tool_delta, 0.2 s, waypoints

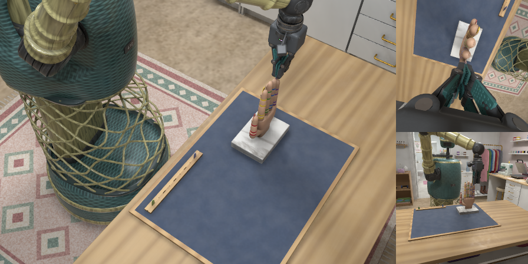R 229 920 940, 0 100 0, -82 0 58, 1. Camera 1168, 0 79 62, 100 -1 0

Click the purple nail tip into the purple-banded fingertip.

R500500507500500500499
